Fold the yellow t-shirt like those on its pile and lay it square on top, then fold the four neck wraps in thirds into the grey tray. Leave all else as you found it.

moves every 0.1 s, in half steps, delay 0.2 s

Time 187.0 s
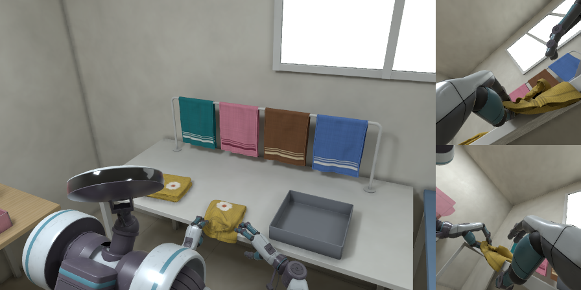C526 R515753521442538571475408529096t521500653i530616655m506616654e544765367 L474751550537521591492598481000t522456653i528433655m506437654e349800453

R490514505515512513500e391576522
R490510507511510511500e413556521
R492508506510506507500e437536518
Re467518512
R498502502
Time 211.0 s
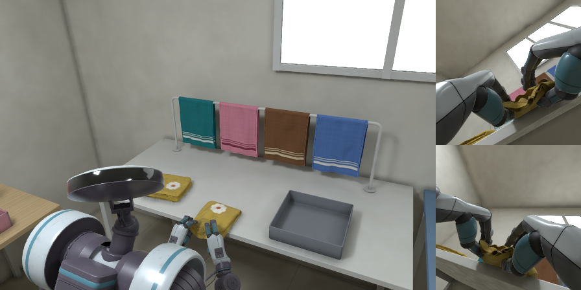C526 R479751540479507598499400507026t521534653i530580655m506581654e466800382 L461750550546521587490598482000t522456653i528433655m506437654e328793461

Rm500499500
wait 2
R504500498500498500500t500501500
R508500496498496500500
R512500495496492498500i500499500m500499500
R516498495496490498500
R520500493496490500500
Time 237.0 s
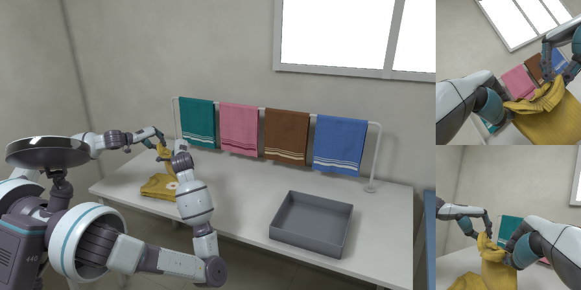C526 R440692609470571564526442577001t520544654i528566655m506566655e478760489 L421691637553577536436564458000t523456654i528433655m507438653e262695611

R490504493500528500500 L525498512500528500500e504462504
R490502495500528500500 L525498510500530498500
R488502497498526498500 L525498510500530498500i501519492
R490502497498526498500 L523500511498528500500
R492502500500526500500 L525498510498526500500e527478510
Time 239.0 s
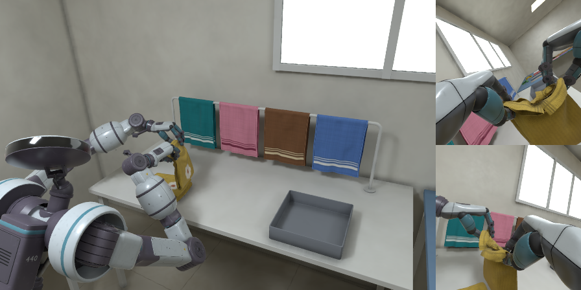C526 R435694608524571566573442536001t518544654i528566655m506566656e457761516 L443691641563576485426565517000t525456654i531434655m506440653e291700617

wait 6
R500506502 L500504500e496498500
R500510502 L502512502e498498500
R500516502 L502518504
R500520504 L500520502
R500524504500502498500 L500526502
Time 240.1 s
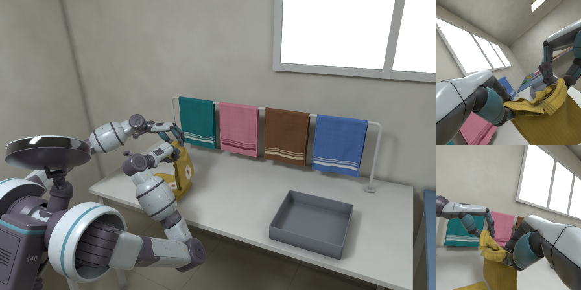C526 R435695608524571566573442536001t518544654i528566655m506566656e457762515 L444692641563576485426565517000t525456654i531434655m506440653e291700617

R498526504 L500528504
R496528506e503512482 L500530504
R496528506500500498500e505510484 L498528504500500498500
R494524506 L496528502
R490522505498498496500 L492524504500502498500
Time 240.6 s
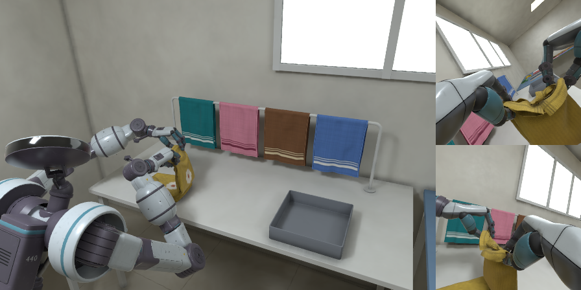C526 R434702610526571566572441536001t518544654i528566655m506566656e456765511 L444700642563576485426565517000t525456654i531434655m506440653e291704616

R480516507498498494500 L484516507500502496500
R471512508498500492500 L475514509498502496500
R465510512497500490500 L465510510498502496500e472514492
R463510512497500490500 L461512512498500496500e468512492
R463512512498500492500 L463514512498500496500e473518490
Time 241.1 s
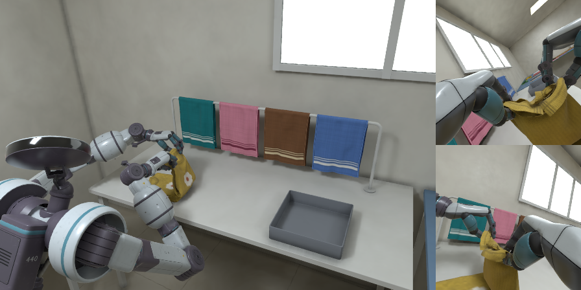C526 R429707612529570565569437537001t518544654i528566655m506566656e455767510 L439705644565574484428567518000t525456654i531434655m506440653e289710614

R465516510498500492500 L467516510498502494500e479522491
R469520508497500490500 L469520510498502494500
R471522510497500488500 L471524510498502494500
R471524510499500490500e496500504 L471526508498502496500
R471524508499500490500 L471528508498502496500
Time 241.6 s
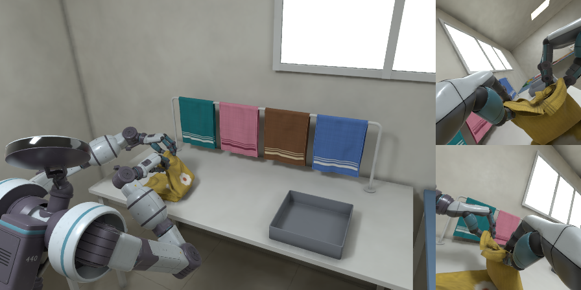C526 R421710614535569563563433538001t518544654i528566655m506566656e452767513 L431708646568571482431571517000t525456654i531433655m506440653e281715612

R471524508497500490500 L473526508498502494500
R471526508497500490500 L473528508498502494500
R473526508499500490500 L473528510498502496500
R473526508499498490500 L475530509498502496500
R475528509496498492500e496502502 L476530507498502496500
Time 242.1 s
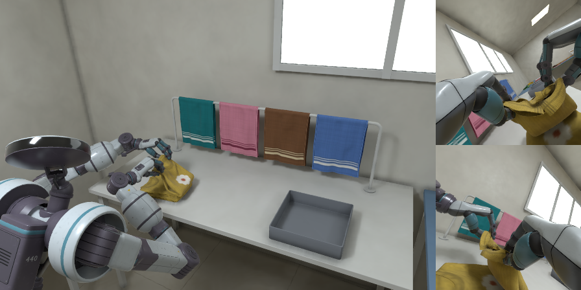C526 R413718617543566562555427540001t519544654i528566655m506566656e450768514 L423716649572567480436575517000t525456654i531433655m506440653e277723608

R475528509496500492500e496500504 L476530507500502496500e487518489
R475528509499500490500 L477530509500502496500e487516489
R478526507499500490500 L477530509498502496500e491518489
R480528507498500492500 L480532507498502496500e493520488
R482528507498500494500 L484528505498500496500e493518490
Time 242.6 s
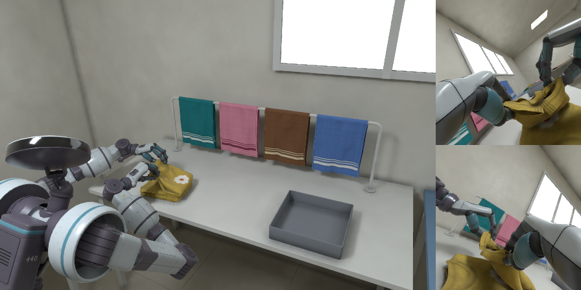C526 R406725619549563561548423541001t519545654i528566655m506566656e448769514 L416724651574563479439577517000t525455654i531433655m506440653e273729605

R484526505498500496500m501489494 L486528503
R486522503498498496500 L488526505500502498500
R490518503 L490520503500502498500
R494518502500500496500 L492518502
R494514502 L494512502500500498500
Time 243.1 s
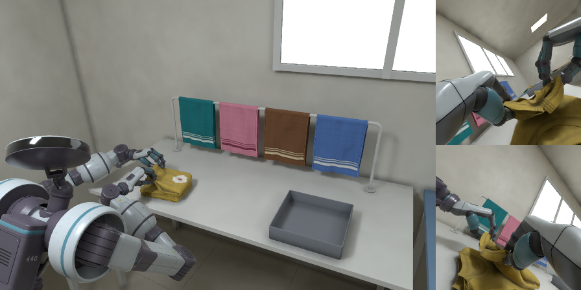C526 R402731620552561560544421542001t519545654i528566655m506567656e446770514 L412731652576561478441579517000t525455654i531433655m506440653e272734602

R494510502500500498500 L496510502e504516492
L498506500
hold
hold
hold
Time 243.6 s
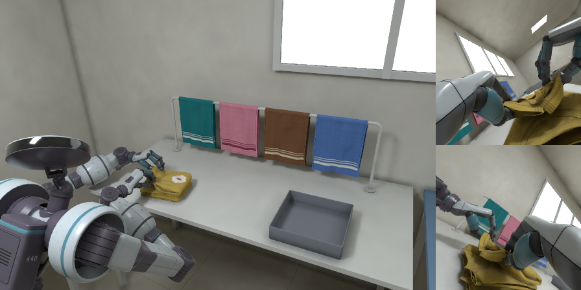C526 R401734620553560560542420542001t519545654i528566655m506567656e445771513 L411734652577560477442580517000t525455654i531433655m506440653e272737601

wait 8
Le496488506
Le487470511
Le483458515
Le481456515
Le485456515
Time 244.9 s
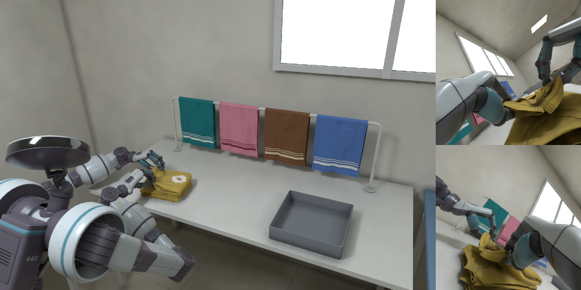C526 R401734620553560560543420542001t519545654i528566655m506567656e445771513 L411734652577560477442580517000t525455654i531433655m506440653e271734602

Le487456515
Le489460513
hold
hold
L500500500
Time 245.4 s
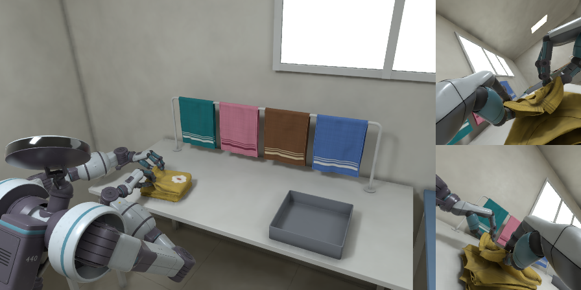C526 R401734620553560560542420542001t519545654i528566655m506567656e445771513 L411734652577560477442580517000t525455654i531433655m506440653e267722606

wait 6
R496502500 L498502502
R492502502498500498500 L494502502
R488504503 L488504501500500498500e496516492
R486506503500500498500 L486506503e497522490
R484508503500500498500 L488510503e498522492
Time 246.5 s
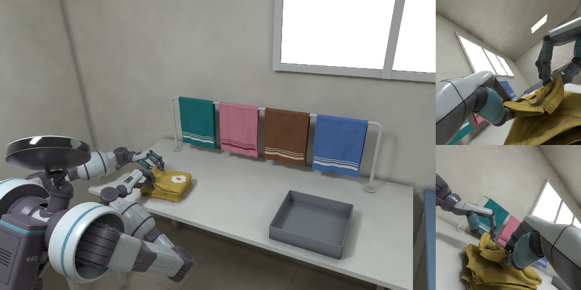C526 R400734621553560560542420543001t519545654i528566655m506567656e444771513 L410734653577560477442580517000t525455654i531433655m506440653e266722606

R486510505500500498500 L488510503e498520492
R486510505500500498500 L490510503498502498500e500518492
R488510503500500498500 L490512501e502518492
R490512501 L494512502e502520492
R492514502 L494514502e502518492
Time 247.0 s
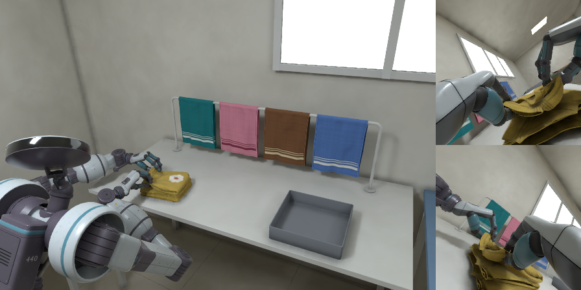C526 R396736622554559560541419543001t519545654i528566655m506567656e442772515 L407736653577559477443581517000t525455654i531433655m506440653e266727603

R494516502 L496516502e504518492
R496514504 L496512502e504518492
R496514502 L498512500e504518492
R496512502 L500510502e504516492
R498508502498500500500 L500508502
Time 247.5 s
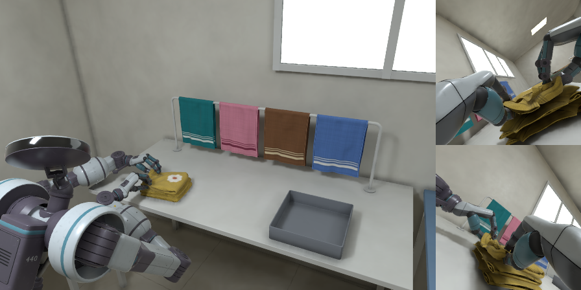C526 R394740622555559560540419543001t519545654i528566655m506567656e440773514 L405740654578559476444581517000t525455653i531433655m506440653e267733601

R500506502
L500504500
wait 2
R502502502t504521493i501488495m500495496 L502502500t499482493i498512495m500499499
R504500502t503502498i501504499m500506498 L504498498t497498498i498496499m500488501e506510496
R506496504t502490500i501513499m500512499 L506496498t497510500i499485501m500481502e508514494
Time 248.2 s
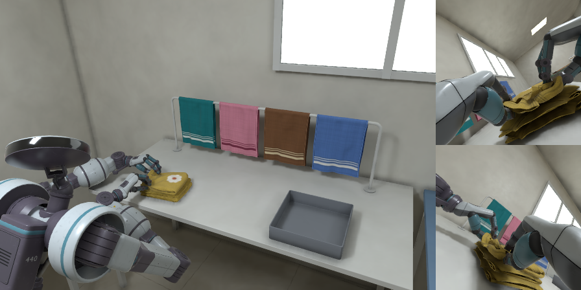C526 R394741622555559559540419543001t519545654i528566656m506567656e440773514 L405741654578558476444581517000t525455653i531433655m506440653e267735600

R504492504t502488499i500513499m500513499 L508492498t497512500i499487499m500482501e508512496
R504492504t501488500i500512499 L506490498t498513501i500490499e508510496
R502494504t501490500i500505500m500503500 L504494498t499510501i500497499m500496500e506512494
R502494504t501492500i500501500 L504496500e508512494
R502496504 Lt500499500i500501500e508516494
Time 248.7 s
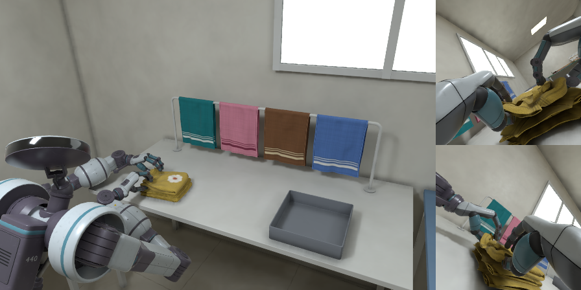C526 R395739623555559559540419543025t521536653i530582654m506582654e440772515 L406738654578559477444581517027t521466653i530418654m506418654e269737600

R500504504t500496501 L500502504500500500500t500497500m500501500
Lt500497500
Rt500499501
hold
Rt499498501
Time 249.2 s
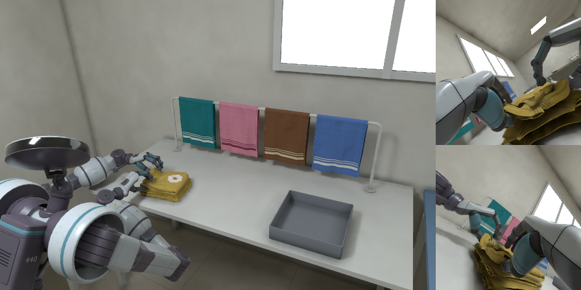C526 R395739623555559559540419543027t522534653i530582654m506581654e440772515 L406737654577559477444581518027t521466653i530419654m506419654e269737599

L500504504
Rt499499501 Le494488504
hold
Le492484506
hold
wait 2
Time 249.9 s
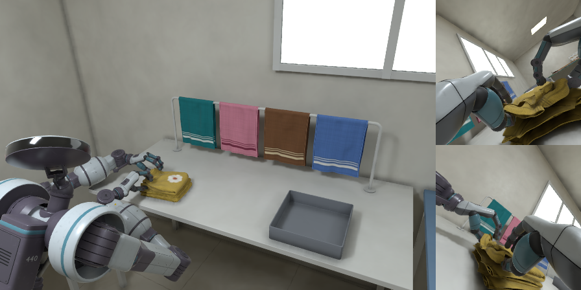C526 R395739623555559559540419543026t521535653i530582654m506581654e440772515 L406738654577559477444581517027t521466653i530419654m506419654e268735600

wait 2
R498500502 L498500502500498502500
R492500506500498500500t499497501 L494500504500498504500e496504496
R485498509500496500500t500497501 L488498505502496506500e492504496
R483498509500494500500 L486500505502496508500e486500495
R481498511500494500500 L484498507502494508500
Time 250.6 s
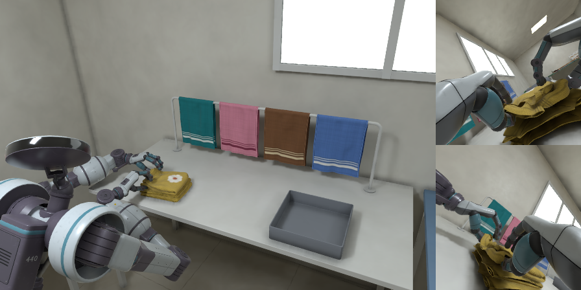C526 R394739624554559560540419544026t521535653i530582654m506581654e440772515 L405738654577560478442580517027t521466653i530419654m506419654e268735600

R479498511500494500500t501498500 L484500507502494508500
R479498511500494500500 L482498507501494510500
R479498509500494500500 L482498507501494510500
R479500509500494500500 L480498507504494508500
R480500507500492500500t501500499e500496506 L482502507502494508500
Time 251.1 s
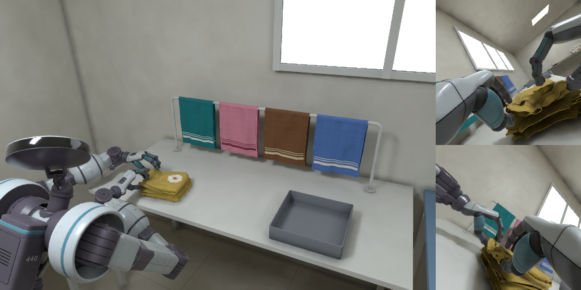C526 R389738627551559562538419546028t521533654i530582654m506581654e438772517 L401738656573566482435575515027t521466653i530419654m506419654e263732600

R480500507500492500500t501501499e502494506 L481500509502492508500
R482500507500494500500 L482498507502492508500
R482498505500494500500t500501500 L482496505502494508500
R482494503500492500500 L482492505502494506500
R482490501502492500500t500501500 L486488505502492506500
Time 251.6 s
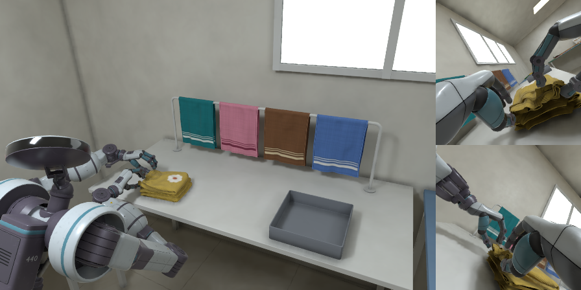C526 R384738629548559565535419548028t522533653i530582654m506581654e436771519 L396738658569572488430570512027t521466653i530419654m506419654e256728599

R482488501502492500500 L484486505502492508500
R482484499500492500500 L484480505502492508500
R484484497500492500500 L486480503502494508500e478468501
R486486497500492500500 L490482503500494506500
R492490498e506494506 L494488502500496504500
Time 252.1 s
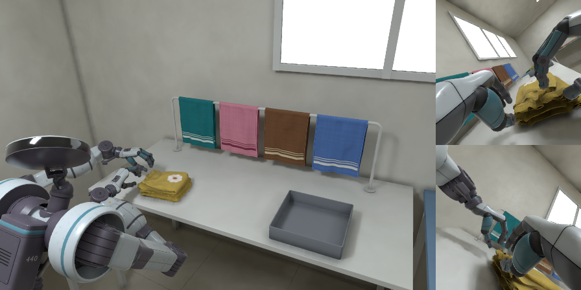C526 R378735629543559569531419550027t522534653i530582654m506581654e436770520 L391734660564577494424564508027t521466653i530419654m506419654e251722599

R496494498e506494504 L496494500
hold
hold
hold
R506496498498498502500 L500498500500498500500
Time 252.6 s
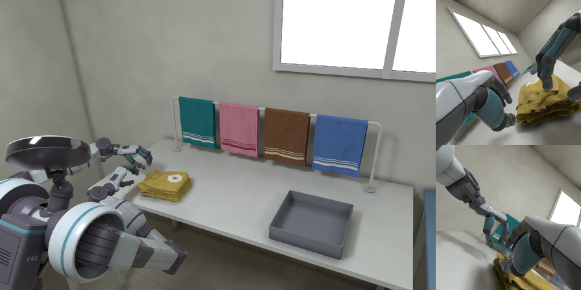C526 R376733629541559570529419551027t522534653i530582654m506581654e437769521 L389732661561579496421561505027t521466653i530419654m506419654e248718599

R512490495 L500494500500496500500
R521484489496496502500 L500490498500492502500
R529478488494494504500 L500488494500490502500
R537476484492494506500e535490492 L500484492500488502500
R543476483490494505500e539488490 L498486492500488502500
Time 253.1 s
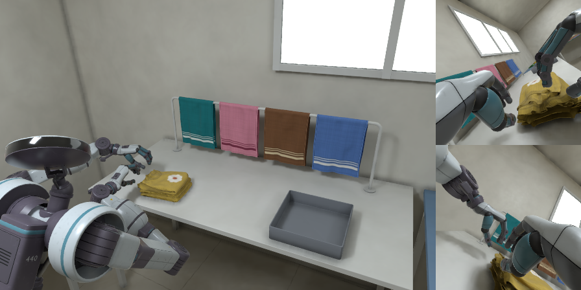C526 R379730627538561570529421554027t522534653i530582654m506581654e439769520 L389730660561579498421561502027t521466653i530419654m506419654e247717599

R545484483490494505500e541492482 L499486490500486502500
R547490483490494505500e539494476 L499488488500484502500
R549496483490494503500e542494474 L499492484500482504500
R549498485490494503500e542492474 L501496484500480504500
R549500489490496503500e539492476 L503500482500478504500
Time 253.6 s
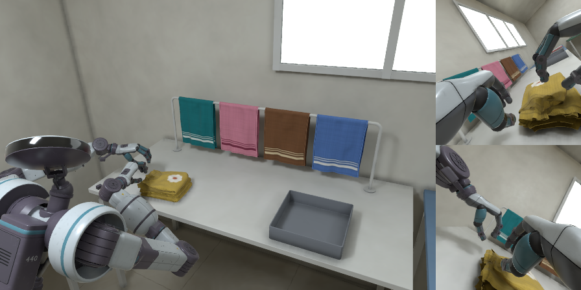C526 R390726623531569566529427562027t522534653i530582654m506581654e449767516 L389727658559581506420559491027t521466653i530419654m506419654e241711597

R549498491492496504500e537490476 L503500480500474502500
R544500495492496504500e533492478 L503500478500476502500
R540500494492496504500e531492480 L503500476498478502500
R540500496494498504500e529490480 L505502476498480502500
R546500499492496504500e533488478 L510502473500476504500e500528494
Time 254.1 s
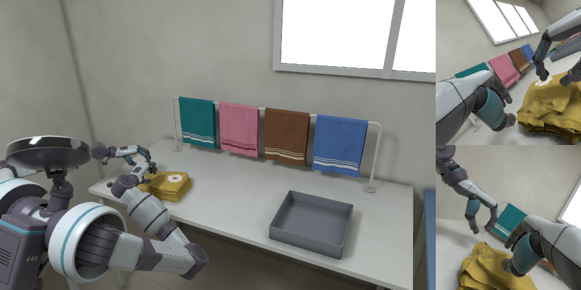C526 R403726620526575561528434570027t522534653i530582654m506581654e459764509 L389727653554583517422556474026t521466653i530419654m506419654e234699596

R552502499492496504500e538486474 L512504469500474504500e508548496
R556504499492496504500e540484472 L514504465498472504500e514550499
R558504499490496503500 L514504461498470504500e520546503
R558504501490494505500 L517504457500470504500e528544508
R558506503492494506500 L517506457500472502500e533540510
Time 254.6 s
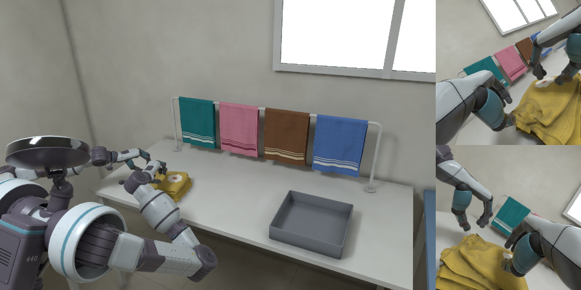C526 R416727619522580556528440575027t522534653i530582654m506581654e469761503 L392728645546584527428553455026t521466653i530419654m506419654e235706595

R552506505492496504500 L514508459500474502500
R544508505492498502500 L512508465500478504500
R532506504496498502500 L510506473500484504500
R524504501498498502500 L509506481500488504500
R514502501 L505506488
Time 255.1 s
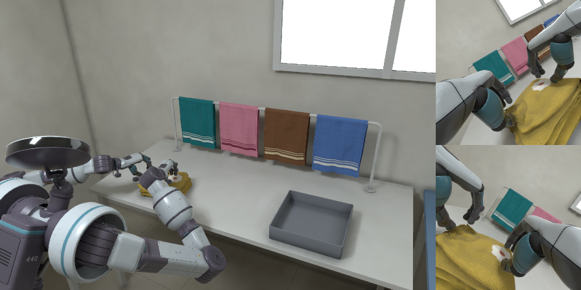C526 R430729620517585550526448581027t522534653i530582654m506581654e478756497 L395729635538585536440552439026t521466653i530419654m506419654e243716597

hold
hold
hold
hold
Rt514507501i501513502m500505502
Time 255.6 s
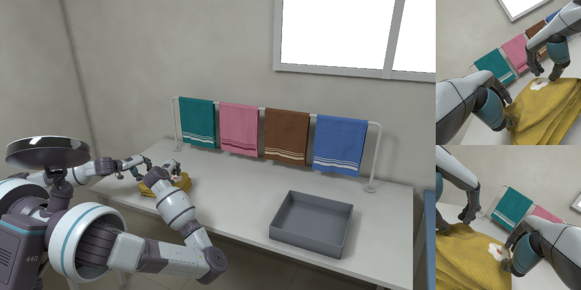C526 R432730620516586549526448582027t522534653i530582654m506581654e479756494 L396730633535586538442551437026t521466653i530419654m506419654e247718598

Rt545527492i503544498m500520505
Rt560549474i505572484m499563501
Rt546565454i506571470m500589480
Rt506569446i505547470m501573473
Ri503524479m501538477
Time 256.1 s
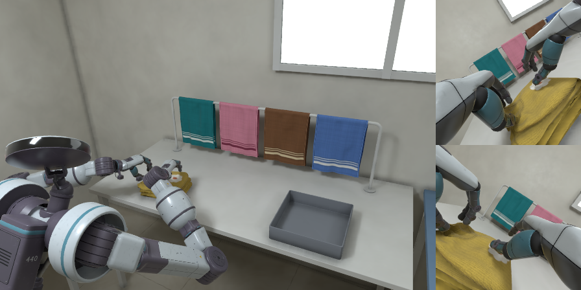C526 R432730620516586549526448581044t578570638i534642647m505627660e479756494 L396730633535586538442551437026t521466653i530419654m506419654e247718598

Rt484523482i501510490m501513489
Rt491505498m500509490
Rt497501501
Rt499500501 Lt515493500i501487502m500495502
Lt546474492i503456498m499470506
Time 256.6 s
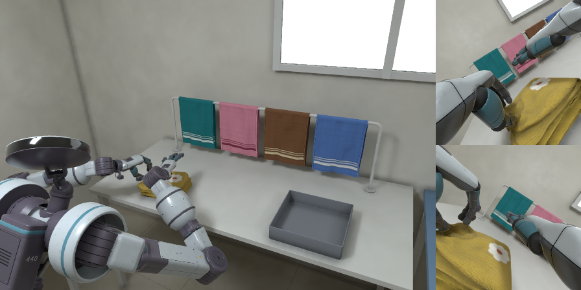C526 R432730620516586549526448581033t574628591i537677620m506685631e479756494 L396730633535586538442551437026t521466653i530419654m506419654e247718598

Lt561452474i505428484m499431499
Rt501500499 Lt547435455i506429470m500416482
Lt506431446i504453471m501432471
Rt499500500 Lt488453463i503476479m501465477
Rt498501500 L500500500t487478481i501489489m501486488
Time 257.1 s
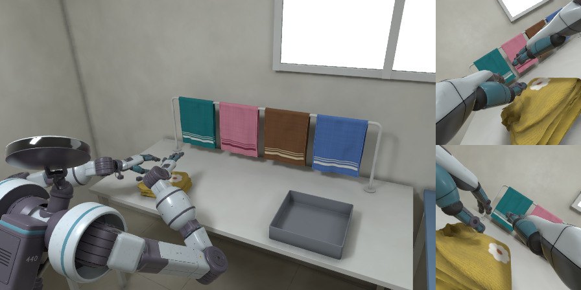C526 R432730620516586549526448581035t574627592i537677620m506689626e479756494 L396730633535586538442551437049t591408619i536339635m505338649e247718598

Lt492494496m500491491
Lt495498500
Rt501500500 Lt497498500e498482504
Le496466508
Rt499500500 Le493458510
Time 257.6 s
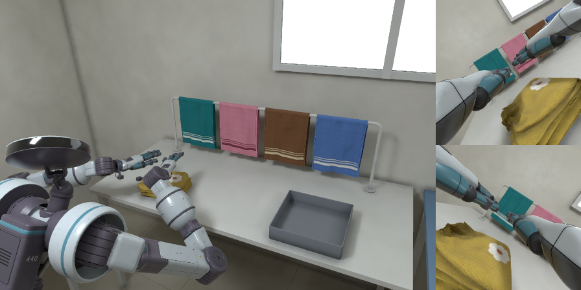C526 R432730620516586549526448581035t573628592i537677620m506689626e479756494 L396730633535586538442551437036t574373592i537323619m506311627e247718598

Rt496501500 Le493456510
Le495456510
Rt498501500 L500498500e496458508
Rt495502500 Le498460508
Rt498501500 Le498458508
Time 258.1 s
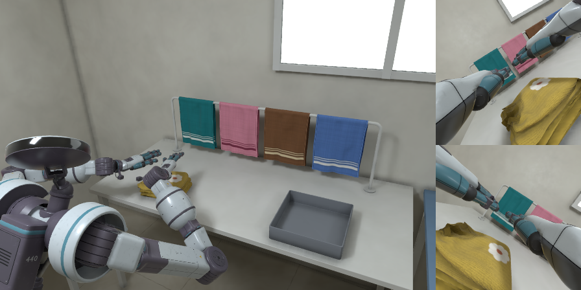C526 R432730620516586549526448581035t574627592i537677620m506689626e479756494 L396730633535586538442551437035t573372592i537322619m506310626e245708601

Rt501500500 Le498464506
Rt501500500
Rt501500500
hold
Rt502499500 L500500502
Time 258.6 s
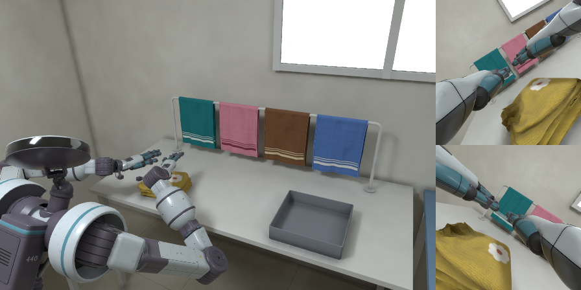C526 R432730620516586549526448581035t573628592i537677620m506689626e479756494 L396730633535586538441551437035t573372592i537322619m506310626e245699602

hold
Rt499500500
R500504500 L500502500
R500510500 L500508500
R500518500 L500518502500498498500e500504500
R500526500 L500526502
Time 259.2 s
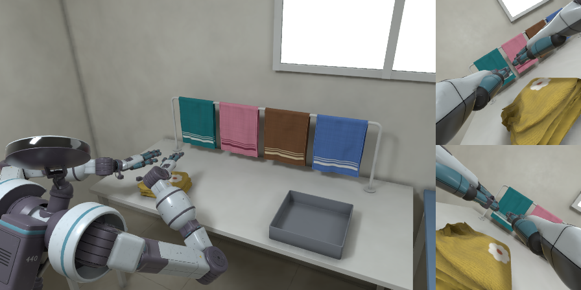C526 R432730620516586549526448581035t573628592i537677620m506689626e479756494 L396730633535586538441551437035t573372592i537322619m506310626e245699602

R500536502 L500534504502498498500
R500542502e497512476 L500542504
R500546500e498514474 L500548504502498500500
R500548500502500500500e496518472 L500548504502498498500
R500552500 L500550504502498498500
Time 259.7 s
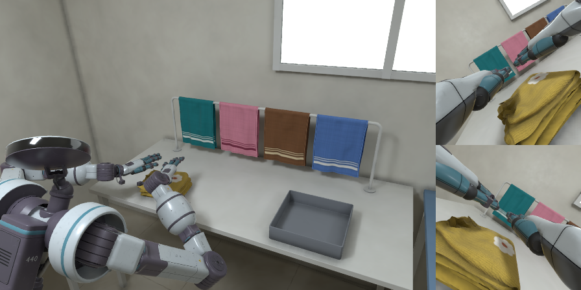C526 R432738620516586549526448582035t573628592i537677620m506689626e478759490 L396737634535585539443553437035t573372592i537322619m506310626e245702602

R500548502502500498500 L498548504502498498500
R500548500 L498548504502496498500
R500548500 L500548506
R500544500502500500500e495514478 L500546504e504520496
R500540502 L500540504502498498500e504516498
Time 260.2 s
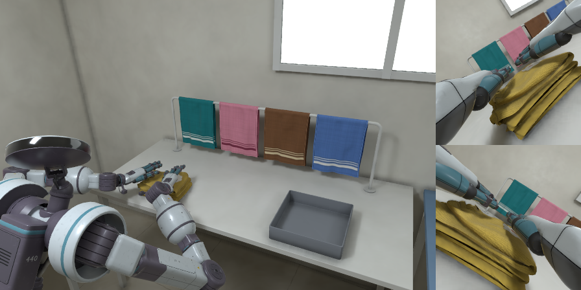C526 R432750621517585550526447581035t573628592i537677620m506689626e476764484 L396749635536584541445554437035t573372592i537322619m506310626e245710600

R500532502 L500532504
R500524500 L500524502
R500514500 L500514500
hold
R502508500
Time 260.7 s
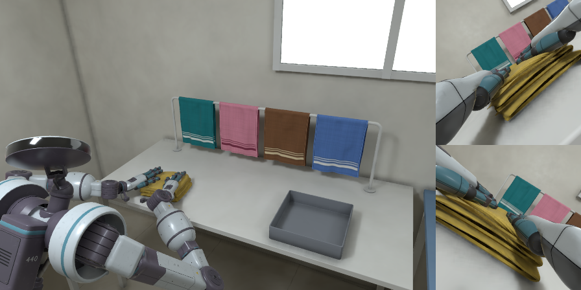C526 R432760621517585551526447580035t572628592i537677620m506689625e475768480 L396760636536583543447556436035t573372592i537322619m506310626e246715599

L500504502
hold
hold
R502498500 L500494502
R502486500 L500484502t499500501
R500472502 L502470502
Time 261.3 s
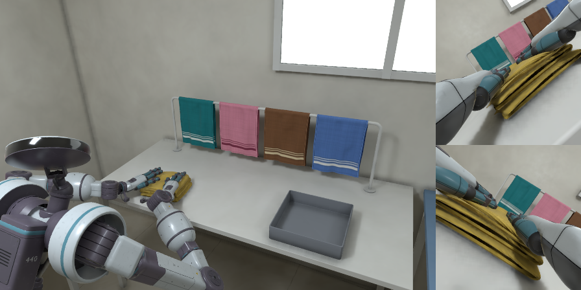C526 R432760621516585550526447581035t572628591i537677620m506689625e475768479 L395760636536583542447555436035t573372591i537322619m506310626e246715599

R500460502e509482515 L502458500
R500448502e513476521 L500446500t501500500
R502438502e512476529 L500438502
R502430504e512476537 L502430504498498500500t501500499
R504422506498500502500e509470545 L504422508496498500500t499499500
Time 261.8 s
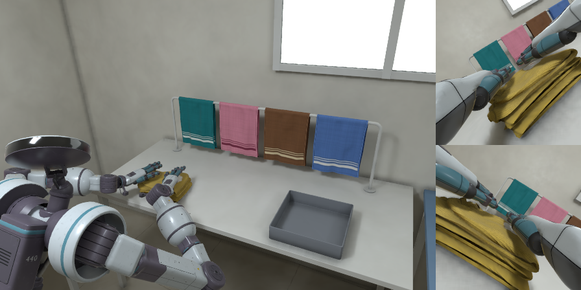C526 R432750621517584551526446580035t572628592i537677620m506689625e476764483 L396750636536583543447556436036t574373592i537322619m506310626e246711600

R505418510498502504500e507464551 L505416514496498502500t499500500
R507416514498502506500e505460556 L505416518494496502500
R509416519496502506500e504458560 L507416522492496502500t497499500
R511416523496502506500e502456562 L508416527494498502500
R510418527498504504500e500454560 L510416531494498500500t498499500
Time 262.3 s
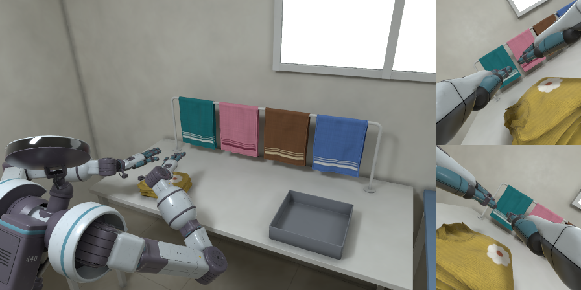C526 R434729624515586549528449581035t572628592i537677620m506689625e479756495 L397728640534585540448553433037t576374592i537322619m506310626e247701603

R512418529498504504500e498450560 L510416533494496500500
R512418531498502506500e498448560 L510418535494496502500
R514418531498502506500 L510420537494496502500t499500500e521456513
R514420531498502504500 L512420539492496500500e527460514
R514422531498502504500 L514420537494496500500e529460514
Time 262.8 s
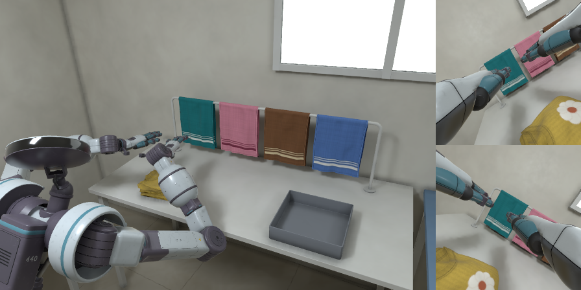C526 R436707631511588546533453582035t572628592i537677620m506689625e479743511 L399706648532588536449548428036t573372592i537322619m506310626e252689607

R514426533498502506500 L512426537494498500500e529466512
R518424535498502506500 L512424539494498498500e525466510
R518426535498502506500 L514428541494498498500e527466510
R520428537500502506500 L515428543494498498500
R520428539500502506500 L517428545494498498500
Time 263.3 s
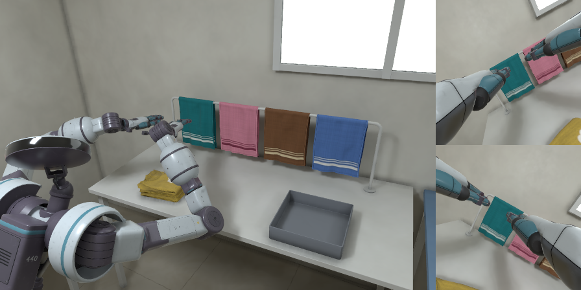C526 R441686640508590543536458583035t572628592i537677620m506689625e477728525 L403686659532590530452543424036t572372592i537322619m506310626e259679611

R522430541500502506500 L517430547494498498500
R521430545500502506500 L517430549494498498500e538466508
R523432545500500506500 L519432551494498498500
R523432547500500506500 L519432551496498498500
R525436548500502506500 L521440551496498498500
